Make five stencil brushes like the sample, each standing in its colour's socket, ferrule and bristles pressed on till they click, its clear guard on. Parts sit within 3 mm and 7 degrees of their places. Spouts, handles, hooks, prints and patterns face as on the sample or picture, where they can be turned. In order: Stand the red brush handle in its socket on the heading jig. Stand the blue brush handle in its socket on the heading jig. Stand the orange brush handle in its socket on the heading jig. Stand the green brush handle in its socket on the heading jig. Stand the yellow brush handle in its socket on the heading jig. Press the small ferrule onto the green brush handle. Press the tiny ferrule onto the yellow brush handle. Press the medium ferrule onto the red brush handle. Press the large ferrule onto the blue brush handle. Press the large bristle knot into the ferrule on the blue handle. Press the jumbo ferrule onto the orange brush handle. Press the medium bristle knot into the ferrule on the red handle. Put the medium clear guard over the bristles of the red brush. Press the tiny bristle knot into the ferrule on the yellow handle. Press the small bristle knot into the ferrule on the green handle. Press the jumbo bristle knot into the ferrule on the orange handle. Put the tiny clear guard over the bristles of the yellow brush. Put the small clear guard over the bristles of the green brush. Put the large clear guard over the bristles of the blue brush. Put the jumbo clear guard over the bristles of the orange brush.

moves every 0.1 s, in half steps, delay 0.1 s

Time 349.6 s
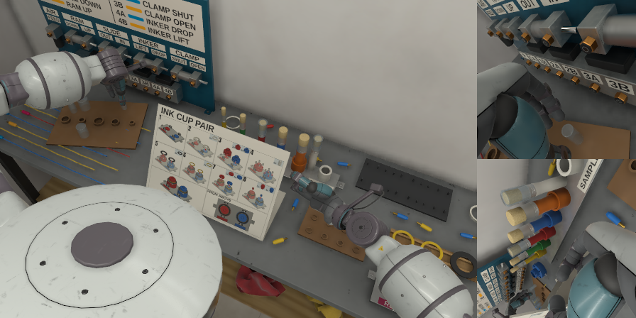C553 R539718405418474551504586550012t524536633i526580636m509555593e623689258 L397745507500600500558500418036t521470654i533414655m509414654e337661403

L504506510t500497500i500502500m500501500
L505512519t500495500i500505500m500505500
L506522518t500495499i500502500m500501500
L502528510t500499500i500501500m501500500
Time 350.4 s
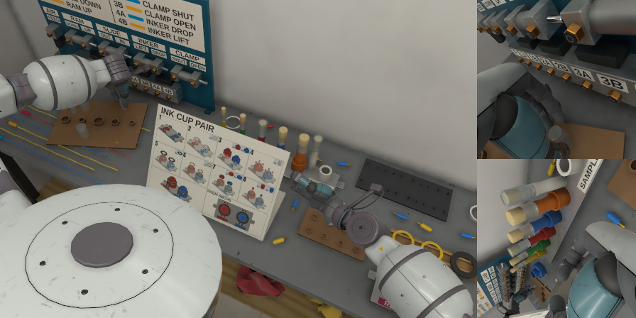C553 R539718405418474551504586550012t524536633i526580636m509555593e623689258 L397753511500600499558500418026t521464653i533418654m509417654e340662406

Lt500496499i500501500m500501500
L500500500t500501500m500501500
Lt500500501
Lt500498500i500504500m500504500
Lt500496500
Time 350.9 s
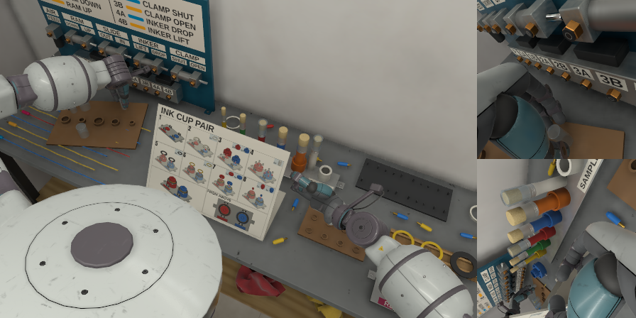C553 R539718405418474551504586550012t524536633i526580636m509555593e623689258 L397753511500600500558500418021t521462653i533421654m509420654e340662406

Lt500495500i500504500m500504500
Li500504500m500504500
Lt500496500i500504500m500504500
Lt500501500i500499500m500505500
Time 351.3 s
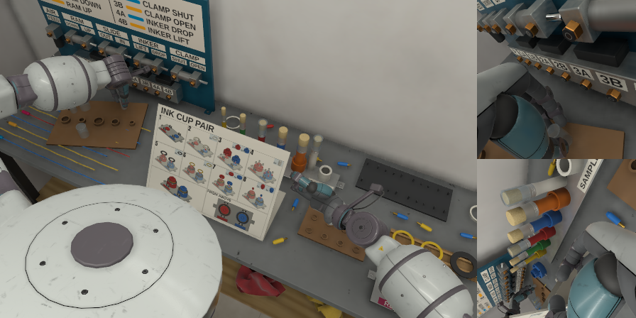C553 R539718405418474551504586550012t524536633i526580636m509555593e623689258 L398753511500600500558500418015t521459654i533425655m509424654e340662406

Lt500497499i500501500m500501500
Lt501490497i500504499m499502499
Lt501486496i499506498m499503498
L500498500t501490497i499504498
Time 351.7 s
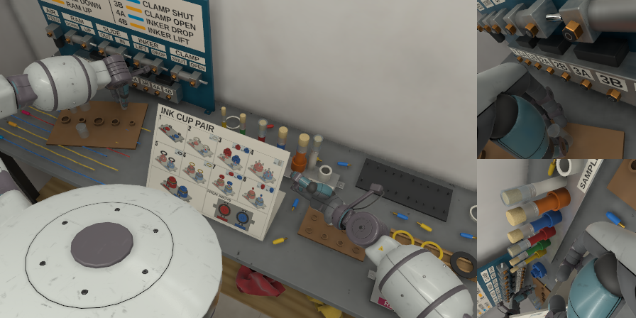C553 R539718405418474551504586550012t524536633i526580636m509555593e623689258 L398753511500600500558500418012t522457653i534425654m509425654e340662406

L500484500t501490497i499505498m500505497
L500466500m500505498
L500442500
L501424498t500490497i499506499
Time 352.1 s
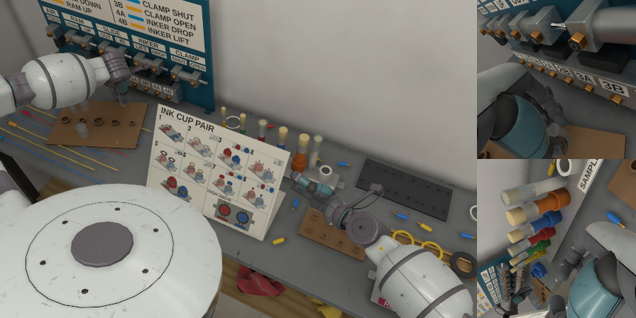C553 R539718405418474551504586550012t524536633i526580636m509555593e623689258 L398744511500600500558500418012t522457653i534425654m509425654e339661405

L509406495500504500500t500489497e489476491
L519398491500508500500m500506497e492480492
L537400485500514500500t501487496i499507497e495482496
L552414479497520501500m500507497
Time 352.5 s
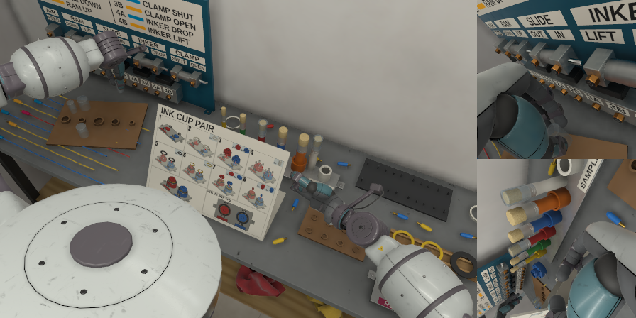C553 R539718405418474551504586550012t524536633i526580636m509555593e623689258 L402726509500600500553500415011t521457653i534426654m509425654e336658403

L568420472499526502500t501486496
L577428467500528500500
L582434465500530500500
L586440465498534499500
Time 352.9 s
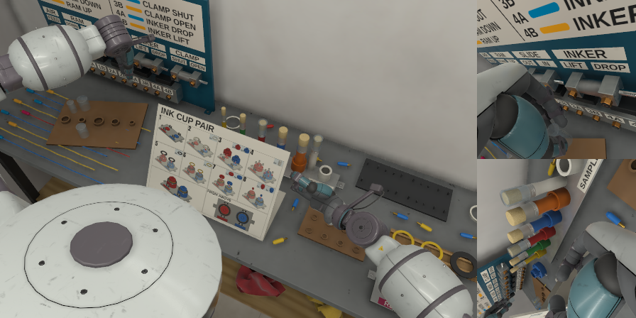C553 R539718405418474551504586550012t524536633i526580636m509555593e623689258 L417711503499600500535501407011t521457653i534426654m509425654e337655403

L590446462498536499500
L595452460498536499500e515480515
L597458460498536499500e523478518
L597460460500536500500e525480519
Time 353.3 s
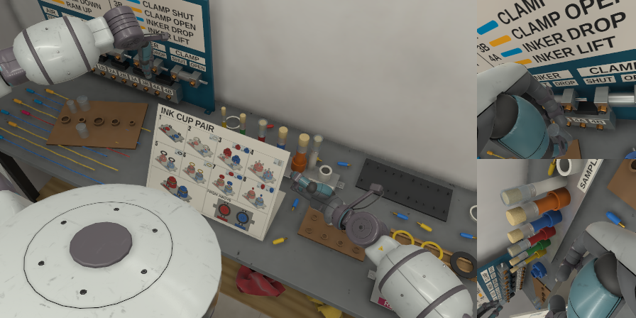C553 R539718405418474551504586550012t524536633i526580636m509555593e623689258 L439699493499600500507500400011t521457653i534426654m509425654e341652406

L598462459500536500500e528484521
L598462459499536497500e529484523
L598468459498538499500e536484524
L598472459498538499500e537482524
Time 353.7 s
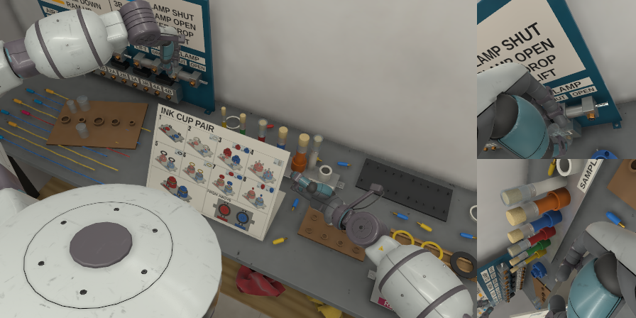C553 R539718405418474551504586550012t524536633i526580636m509555593e623689258 L456693486499600500484500401011t521457653i534426654m509425654e348648411

L600482458499538497500e539484525
L598492459501536498500e542484524
L592506461500534500500
L584516466498532499500
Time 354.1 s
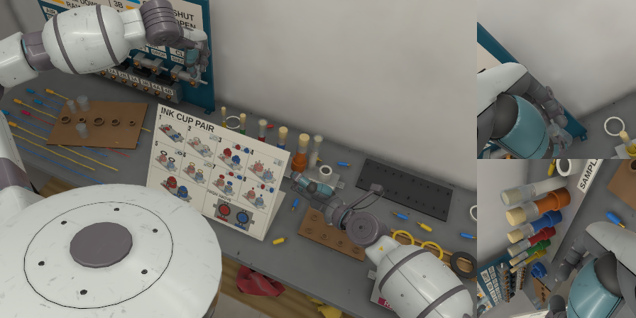C553 R539718405418474551504586550012t524536633i526580636m509555593e623689258 L477691477499600500458500409011t521457653i534426654m509425654e357645417

L568536472499526497500
L550554480499520497500
L527568487
L511572494500504500500e507516505
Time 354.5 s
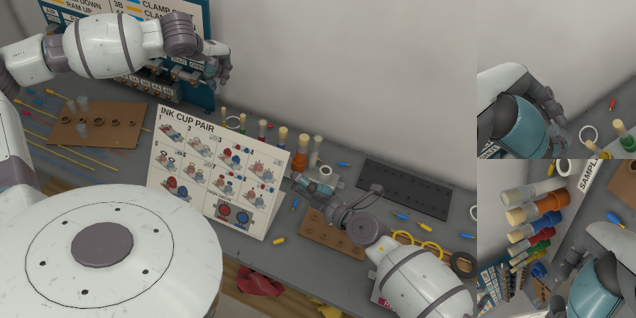C553 R539718405418474551504586550012t524536633i526580636m509555593e623689258 L488700473499600500445499416011t521457653i534426654m509425654e362648420

L503560499
L500540500501502498500
L498524499
L500506500
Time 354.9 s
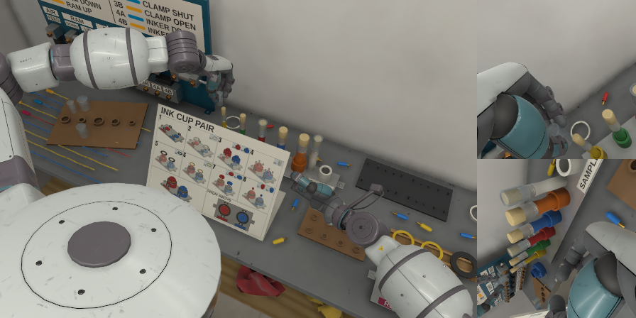C553 R539719405418474551504587550012t524536633i526580636m509555593e623689258 L488710472499600500444500417011t521457653i534426654m509425654e362650420

hold
hold
L504506500
L512510498
L514514497501500498500
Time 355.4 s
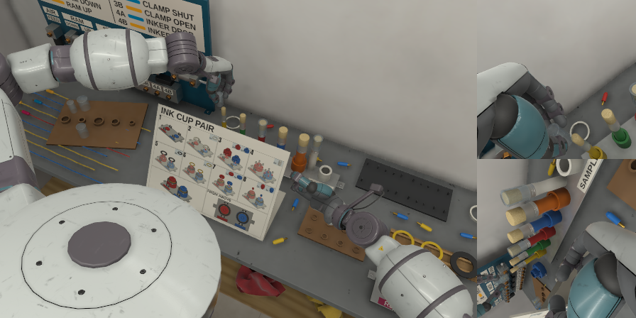C553 R539718405418474551504586550012t524536633i526580636m509555593e623689258 L489711472500600500444500417011t521457653i534426654m509425654e363650421

L512512497503500499500
L507512499
L502512501
L499520502
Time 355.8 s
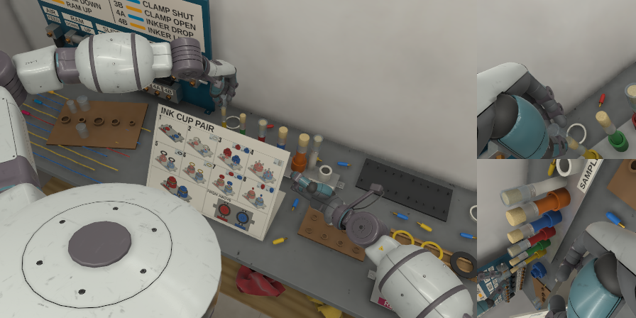C553 R539718405418474551504586550012t524536633i526580636m509555593e623689258 L491713472500600501444501417011t521457653i534426654m509425654e364651422

L500526500
L500532500
L500536500e497506501
L500540500e499508502
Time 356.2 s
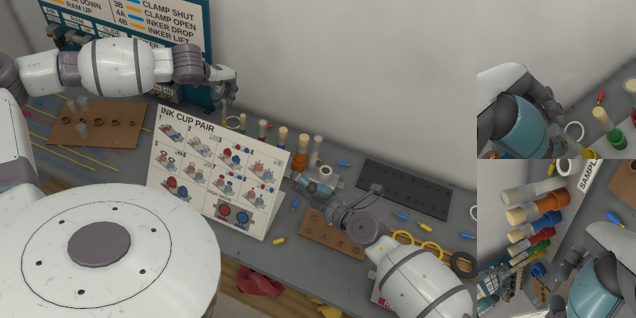C553 R539718405418474551504586550012t524536633i526580636m509555593e623689258 L491719472500600501444501417011t521457653i534426654m509425654e365653422

L500542500e499512502
L499532502e502510501
L498534499e502510501
L500524500
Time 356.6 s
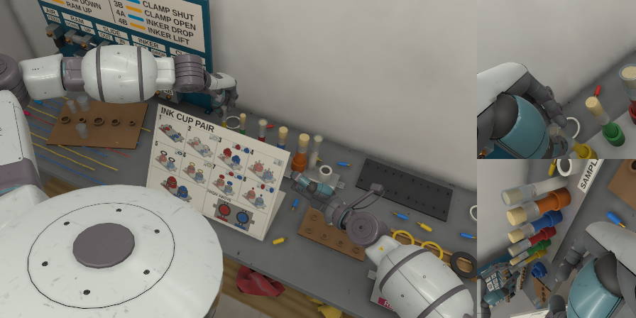C553 R539718404418474551504586550012t524536633i526580636m509555593e623689258 L491725472500600501444501417011t521457653i534426654m509425653e365655422

Lt502486496
L499512502
L498502499
L498494499
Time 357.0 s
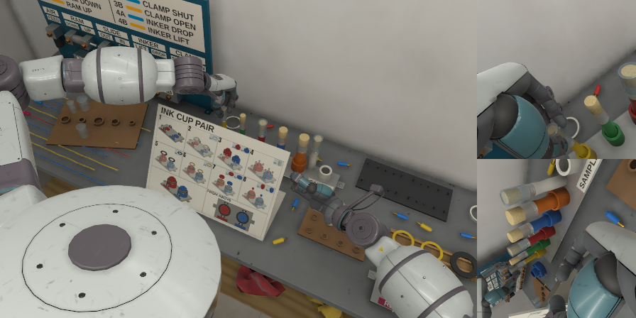C553 R539718404418474551504586550012t524536633i526580636m509555593e623689258 L491725472500600502444501417011t521457653i534426653m509425653e365655422

L500488500
hold
L500494500
hold
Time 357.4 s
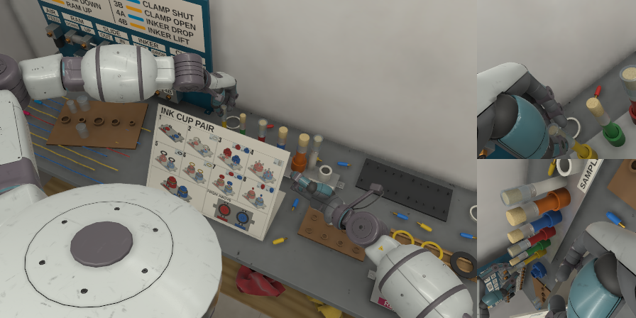C553 R539718405418474551504586550012t524536633i526580636m509555593e623689258 L491724472500600501444501417011t522457653i534426654m509425653e365655422

hold
L500506500
L500512500
hold
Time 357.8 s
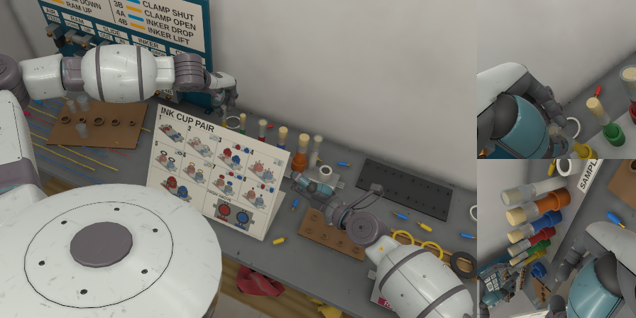C553 R539718405418474551504586550012t524536633i526580636m509555593e623689258 L491725472500600501444501417011t522457653i534426654m509425653e365655422

L500504500t500485495
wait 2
Lt500489497i499505499m500505499
Lt500496499i500502500m500502500
Lt500501500i500500499m500500499
Li500499500m500499500
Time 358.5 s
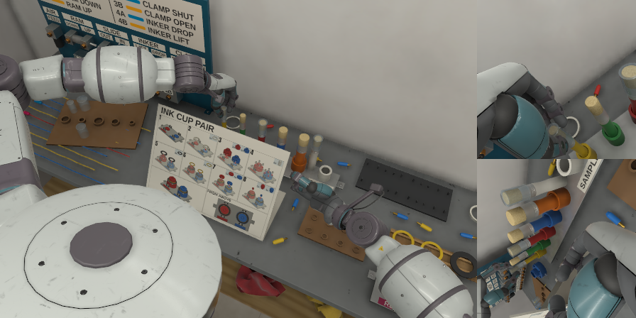C553 R539718405418474551504586550012t524536633i526580636m509555593e623689258 L491725472500600501444501417013t522459653i534425654m509425653e365655422

Lt500501500m500499500
Li500499500m500499500
Lt500503500i500497500m500497500
Lt500509500i500492500m500492500
Li499491501m500492501
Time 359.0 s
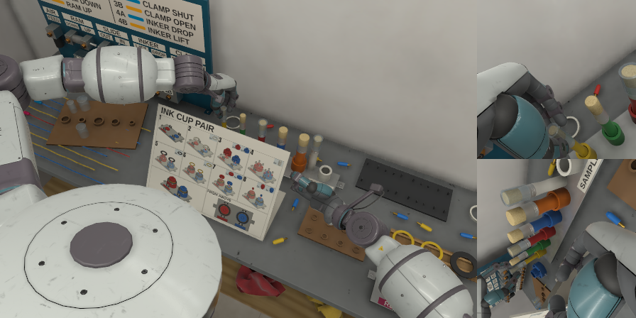C553 R539718405418474551504586550012t524536633i526580636m509555593e623689258 L491725472500600501444501417022t522462653i534421654m509420654e365655422

Lt500505500i499495501m500496501
L500498500i500499500
L500484500i500501500m500501500
L500466500
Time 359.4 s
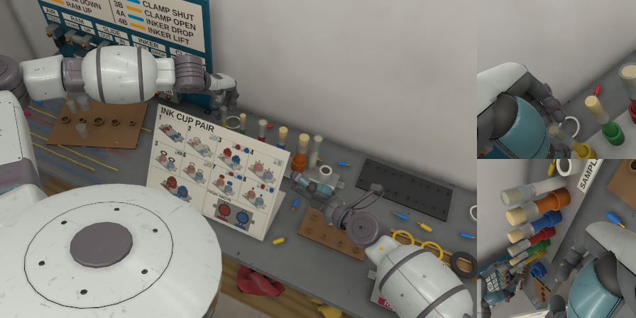C553 R539718405418474551504586550012t524536633i526580636m509555593e623689258 L491723472500600501444501417031t522467653i534416655m509416655e365655422

L498442499e497474497
L496426500
L479424504500494500500
L458440508500490500500
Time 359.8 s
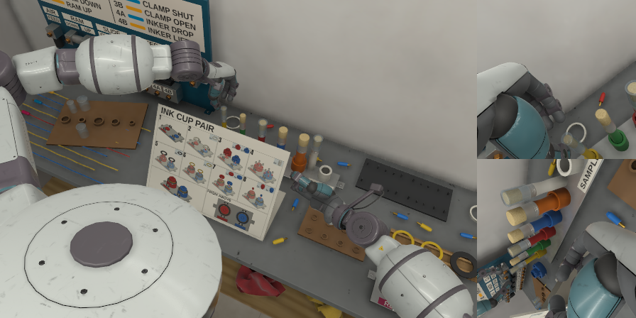C553 R539718405418474551504586550012t524536633i526580636m509555593e623689258 L489711472500600501446501416031t522467653i534416655m509416654e363650421

L437466515500484500500
L420492521498480499500
L404512522498478499500e441510464
L394518525500474500500e435510458
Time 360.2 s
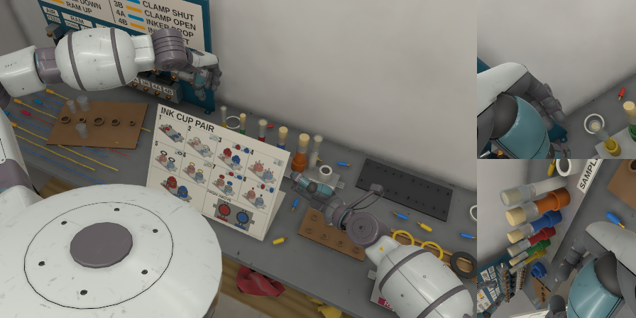C553 R539718405418474551504586550012t524536633i526580636m509555593e623689258 L474707476501600501457501410031t522467653i533416655m509416654e352651415

L390520525499472502500e440516457
L390518525499472502500e442514456
L390524525499474502500
L390524525500474500500
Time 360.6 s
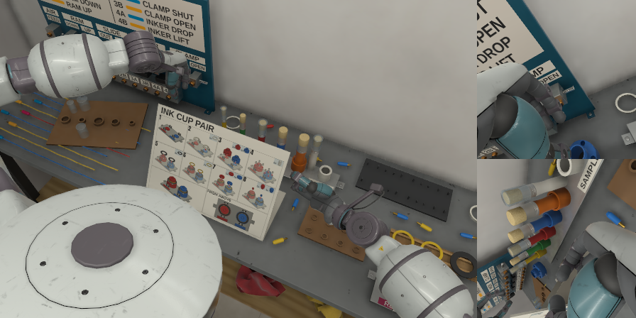C553 R539718405418474551504586550012t524536633i526580636m509555593e623689258 L451712481500600500476501403031t522467653i533416655m509416654e339655405

L390522525500472500500
L390520525499472502500
L390520525499472502500
L390520525499474502500
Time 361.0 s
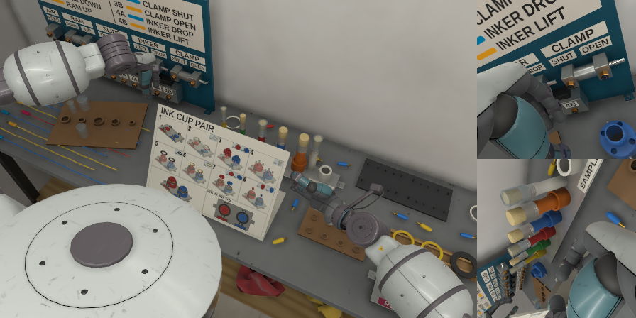C553 R539718405418474551504586550012t524536633i526580636m509555593e623689258 L425717487500600500498500400031t522467653i533416655m509416654e329659396

L390520525500474500500
L390520525502472501500
L387522526501472503500
L390520525499472502500
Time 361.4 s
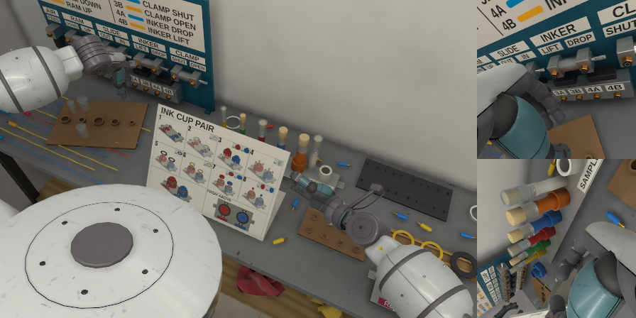C553 R539718405418474551504586550012t524536633i526580636m509555593e623689258 L404720491500600500515500401031t522467653i533416655m509416654e322661387

L390520525499474502500
L390520525500474500500
L390522525500472500500
Re500498500 L390520525500472500500e487510479
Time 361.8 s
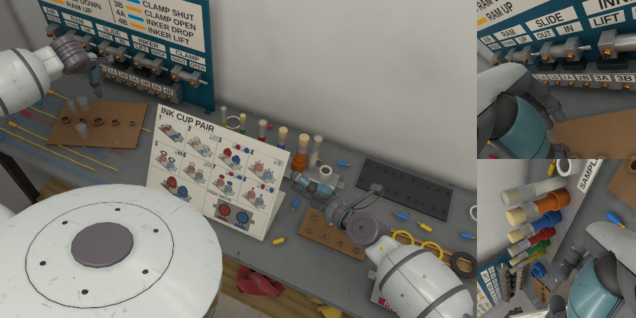C553 R539718405418474551504586550012t524536633i526580636m509555593e623689258 L378725497501600499537499407031t522467653i533416655m509416654e318662381

L392520524501474503500
L392522524501474503500
L402536522499476502500
L421544519500480500500
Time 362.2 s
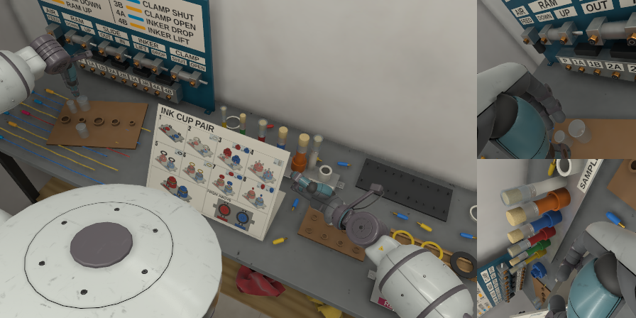C553 R539718405418474551504586550012t524536633i526580636m509555593e623689258 L357731502500600499553499415031t522467653i533416655m509416654e316663378

L444560514502486501500
L466570508501490503500
L485560505
L497542501
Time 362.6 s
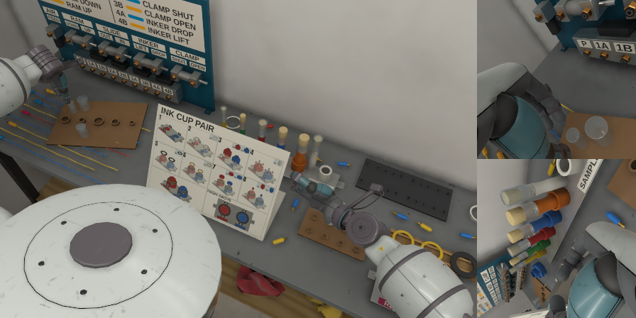C553 R539718405418474551504587550012t524536633i526580636m509555593e623689258 L351744504500600499558499418031t522467653i533416655m509416654e317663380

L500522500
hold
hold
hold
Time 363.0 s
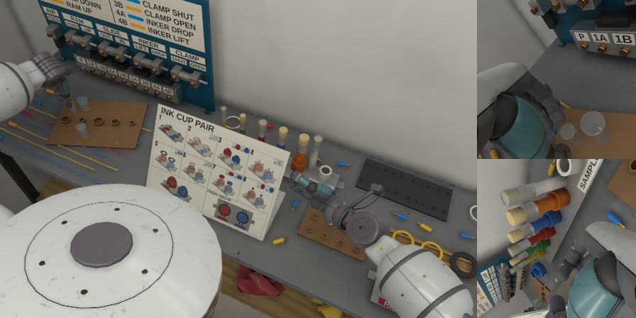C553 R539718405418474551504586550012t524536633i526580636m509555593e623689258 L351745504500600499558500418031t522467653i533416655m509416654e318663380

L502504510
L506512518
L506522516
L504530510
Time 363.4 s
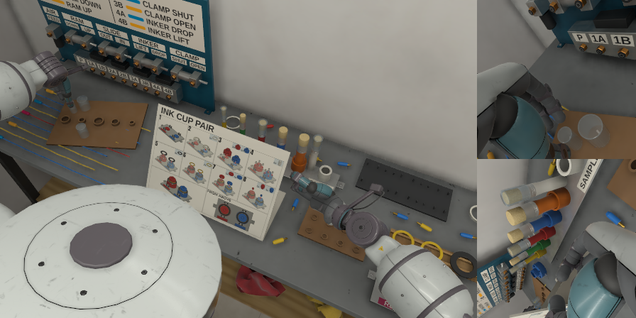C553 R539718405418474551504586550012t524536633i526580636m509555593e623689258 L352748506499600499557500418031t522467653i533416655m509416654e320663383

L501532503
L500526500
L500516500
hold
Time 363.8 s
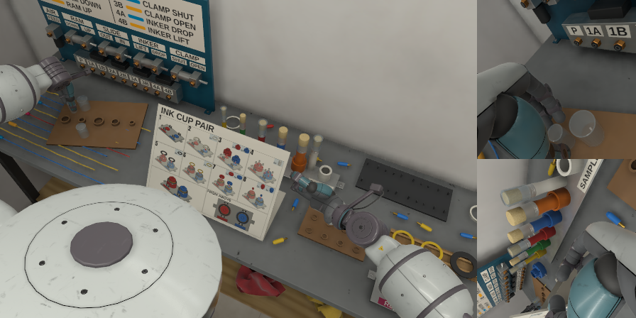C553 R539718405418474551504586550012t524536633i526580636m509555593e623689258 L352753506500600499557500418031t522467653i533416655m509416654e321663385

hold
hold
Lt500496500i500504500m500503500
Lt500495500i500505500m500505500
Lt500495500i500505500m500505500
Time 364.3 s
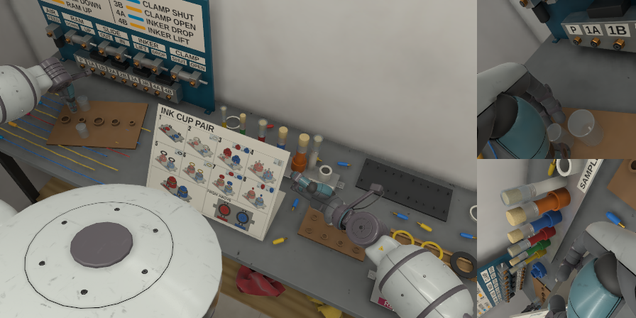C553 R539718405418474551504586550012t524536633i526580636m509555593e623689258 L352753507499600499558500418023t522464653i533420655m509420654e321663385

Lt500496500i500506500m500505500
Lt500496500i500505500m500505500
Lt500501500i500506500m500505500
Lt500494498i500502499m500502499
